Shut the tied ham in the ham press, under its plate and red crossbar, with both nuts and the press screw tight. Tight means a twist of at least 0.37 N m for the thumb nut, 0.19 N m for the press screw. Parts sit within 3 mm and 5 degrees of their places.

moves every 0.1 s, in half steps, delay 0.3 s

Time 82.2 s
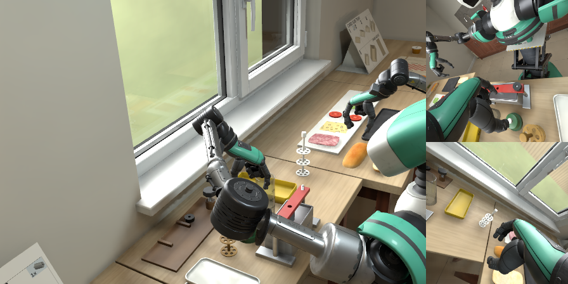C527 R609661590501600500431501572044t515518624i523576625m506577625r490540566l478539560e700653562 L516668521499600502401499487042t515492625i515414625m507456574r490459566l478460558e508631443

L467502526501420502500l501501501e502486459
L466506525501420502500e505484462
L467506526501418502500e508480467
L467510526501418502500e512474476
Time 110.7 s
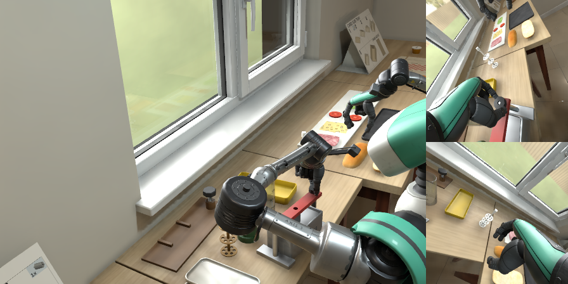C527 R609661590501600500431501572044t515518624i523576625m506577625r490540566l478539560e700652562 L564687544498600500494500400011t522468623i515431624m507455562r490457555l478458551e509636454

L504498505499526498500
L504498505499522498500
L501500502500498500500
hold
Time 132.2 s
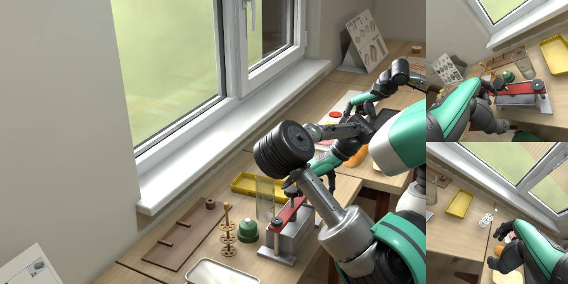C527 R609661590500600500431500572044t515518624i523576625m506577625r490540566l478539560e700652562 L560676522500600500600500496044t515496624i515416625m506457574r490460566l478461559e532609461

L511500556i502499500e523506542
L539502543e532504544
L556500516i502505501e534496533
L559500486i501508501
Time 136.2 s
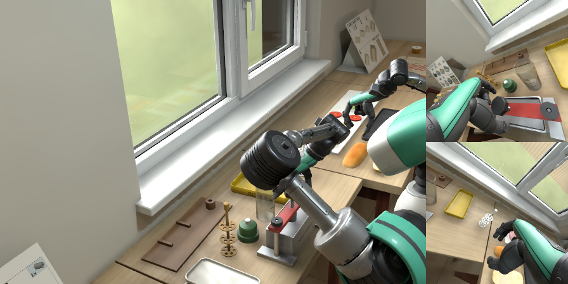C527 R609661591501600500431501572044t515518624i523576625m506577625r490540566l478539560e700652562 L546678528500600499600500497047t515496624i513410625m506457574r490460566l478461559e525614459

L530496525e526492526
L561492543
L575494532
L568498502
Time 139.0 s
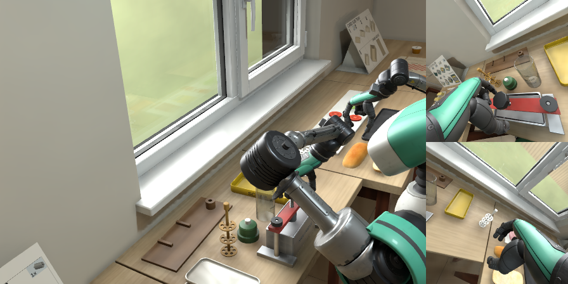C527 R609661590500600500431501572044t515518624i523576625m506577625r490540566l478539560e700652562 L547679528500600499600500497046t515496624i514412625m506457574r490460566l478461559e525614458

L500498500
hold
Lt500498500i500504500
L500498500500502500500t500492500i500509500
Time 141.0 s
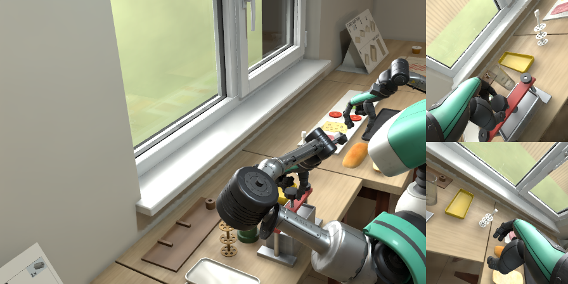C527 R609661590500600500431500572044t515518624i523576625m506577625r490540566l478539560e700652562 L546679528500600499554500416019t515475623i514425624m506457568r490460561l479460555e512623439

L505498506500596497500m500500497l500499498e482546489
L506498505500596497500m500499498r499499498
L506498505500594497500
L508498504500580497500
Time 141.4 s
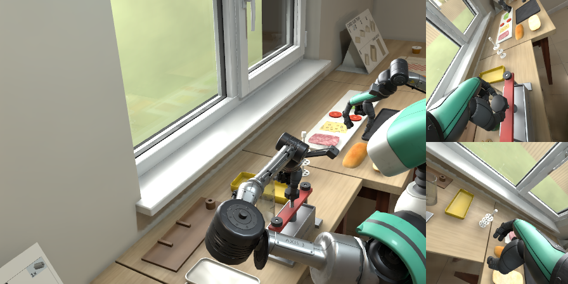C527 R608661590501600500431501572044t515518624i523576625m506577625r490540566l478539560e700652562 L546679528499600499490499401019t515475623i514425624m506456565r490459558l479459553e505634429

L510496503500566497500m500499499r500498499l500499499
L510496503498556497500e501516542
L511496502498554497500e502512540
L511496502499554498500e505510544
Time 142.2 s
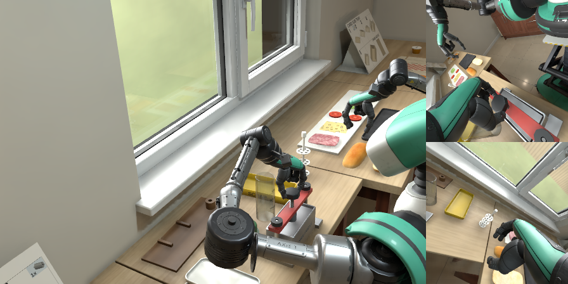C527 R608661590501600500431501572044t515518624i523576625m506577625r490540566l478539560e700652562 L545679529499600501412500453020t516475624i514425624m506455562r490457556l478458551e503646440

L512496496497530500500
L503498498500496500500t500453475
hold
hold
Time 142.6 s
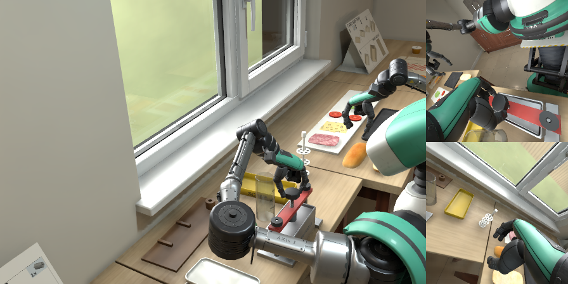C527 R608661591501600500431501572044t515518624i523576625m506577625r490540566l478539560e700652562 L545679529499600501402500482020t520475623i514425624m506455562r490457556l478458551e504648448

hold
Lt502454476i512559467
L506496498498504501500
L506496498500516500500
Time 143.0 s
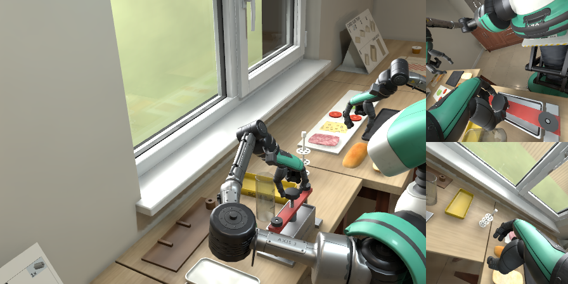C527 R609661590501600500431501572044t515518624i523576625m506577625r490540566l478539560e700652562 L545679529499600502403500477020t517474623i514424624m506455562r490457556l478458551e504648447

L506498498499528498500
L506498498499536498500t500455476
L506498498497538500500e513496535
L503498498500488500500
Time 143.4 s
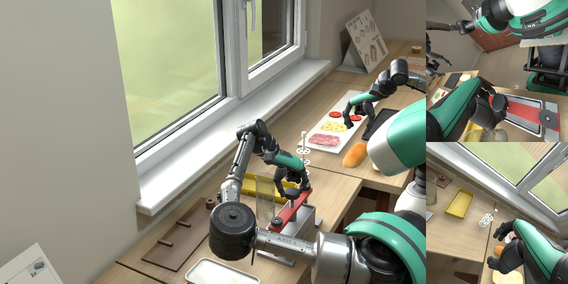C527 R609661590501600500431501572044t515518624i523576625m506577625r490540566l478539560e700652562 L545679529499600503401500484019t518474623i514424624m506455562r490457556l478458551e504648448

hold
L500498497500486500500t496456476i511560466
hold
hold
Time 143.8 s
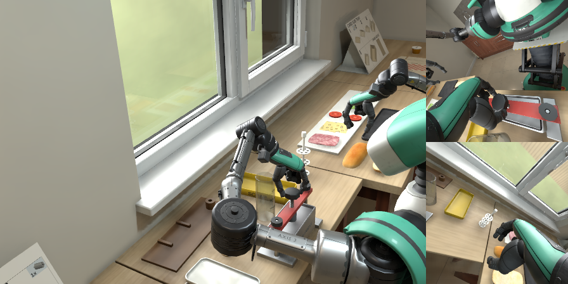C527 R609661591501600500431501572044t515518624i523576625m506577625r490540566l478539560e700652562 L545679529499600503401500488019t518473623i514423624m506455562r490457556l478458551e505648451

L504498502500508500500
L503498500500514500500
L504498502500518500500
L504498502500518500500
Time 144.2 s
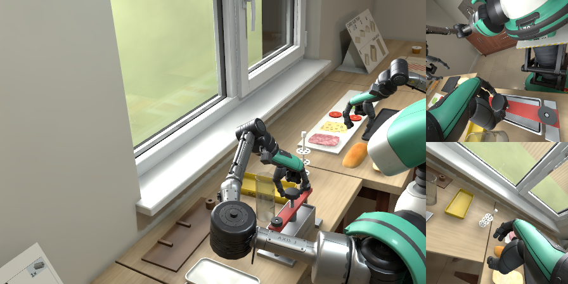C527 R609661590501600500431501572044t515518624i523576625m506577625r490540566l478539560e700652562 L545679529499600503401500487019t516473623i514423624m506455562r490457556l478458551e504648449

L503498500500516500500
L502500499500494500500t497457477i511561465
hold
hold
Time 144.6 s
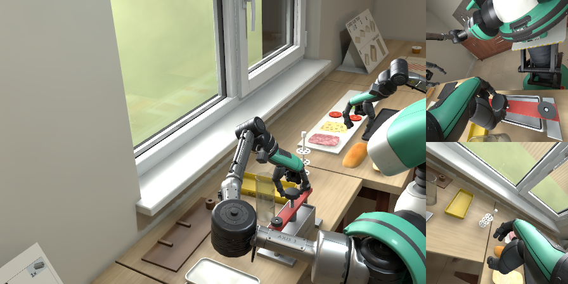C527 R608661590501600500431501572044t515518624i523576625m506577625r490540566l478539560e700652562 L545679529500600503400500497019t519472623i514422624m506455562r490457556l478458551e505649452

Lt497458478
hold
L503498500t497477492i506536490
Lt500499500i500500501
Lt500501500i500499500
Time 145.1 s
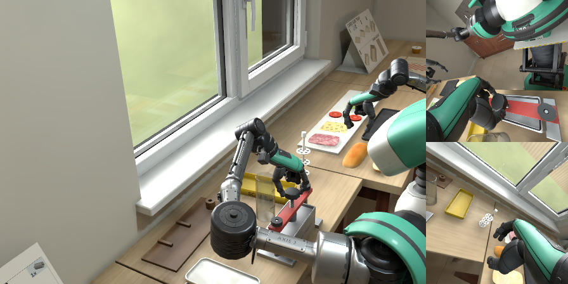C527 R609661590501600500431501572044t515518624i523576625m506577625r490540566l478539560e700652562 L545680529500600503400500492019t517472623i514422623m506455562r490457556l478458551e505649451

Lt499500499i498497499
L499484498t499500499i499497499
L499452498498498501500t499501499i499497500
L488426487498482501500t498511500i500492501m500501504r500502504l500501503e500466480
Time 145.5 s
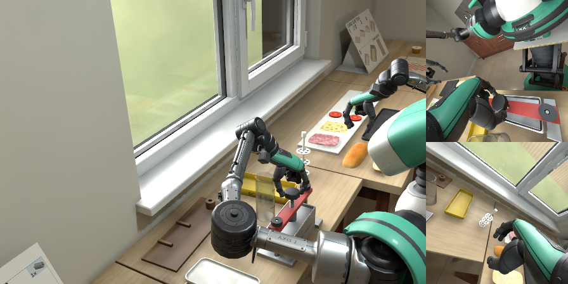C527 R609661590500600500431501572044t515518624i523576625m506577625r490540566l478539560e700652562 L545679529500600503400500493023t518475624i515421624m506455562r490457556l478458551e505649451

L466422468498458501500t498519501i501487501m500502507e490466443
L449428450498440501500t498522501i501484501m500501508r500502507l501502506e485472407
L440440442497430500500t499515501i501490501m500501507l500501503e490478394
L439448440499426498500i500497501m500500505r500500503l500500503
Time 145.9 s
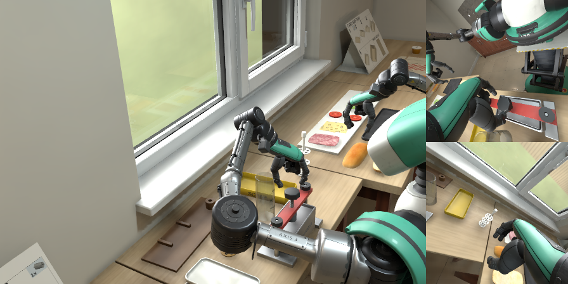C527 R609661591500600500431501572044t515518624i523576625m506577625r490540566l478539560e700652562 L543669528499600502401500485030t517480623i514414624m506455564r490458557l478459552e505646450

L440454442500424500500i501503500r500500502l500500502
L442460441498424501500i501505500r500500502
L442464441498426501500i500505500m500500501r500500502
L444474447497432500500r500500502l501500501
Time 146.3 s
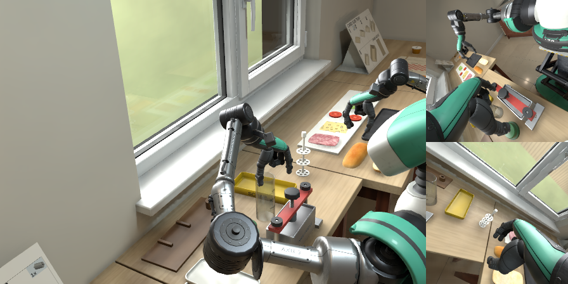C527 R609661590500600500431501572044t515518624i523576625m506577625r490540566l478539560e700652562 L531657516499600501421500439054t515499624i515402626m506457573r490459563l478460557e503641430

L451486454497440500500
L463498465498454501500e514504451
L476510478498470501500l500501501
L489512488498484501500
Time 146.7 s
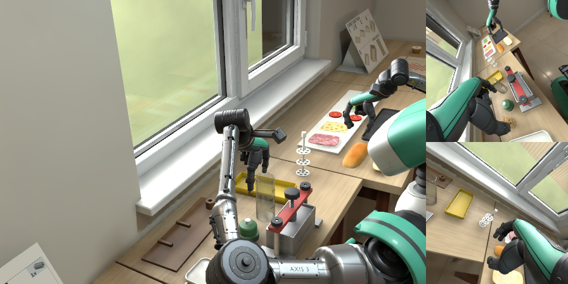C527 R609661590500600500431501572044t515518624i523576625m506577625r490540566l478539560e700652562 L520651504499600500461499408052t515499624i515408626m506457574r490459565l478460558e505642411

L496508495
hold
L500500500
hold
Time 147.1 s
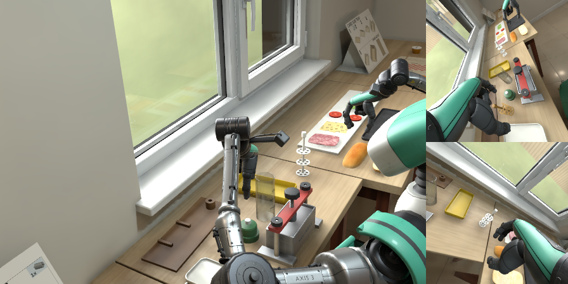C527 R609661590500600500431501572044t515518624i523576625m506577625r490540566l478539560e700652562 L515652499499600499480499402052t515499624i515408626m506457574r490459566l478461559e507643404

hold
hold
hold
hold
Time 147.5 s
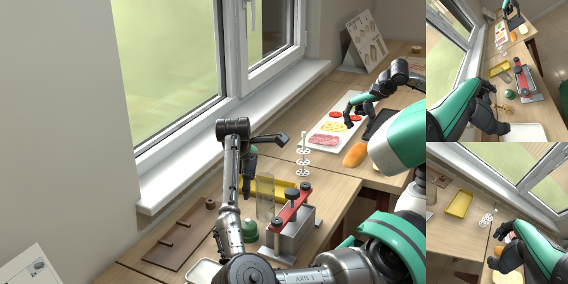C527 R609661590500600500431501572044t515518624i523576625m506577625r490540566l478539560e700652562 L515652499499600499479498402052t515499624i515408626m506457574r490459566l478461559e507643403

hold
hold
hold
hold
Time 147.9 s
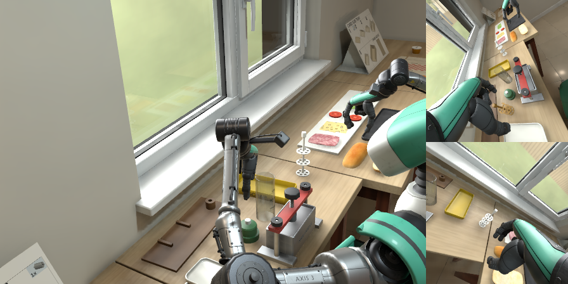C527 R609661590501600500431501572044t515518624i523576625m506577625r490540566l478539560e700652562 L515652499499600499479498402052t515499624i515408626m506457574r490459566l478461559e507643403

done
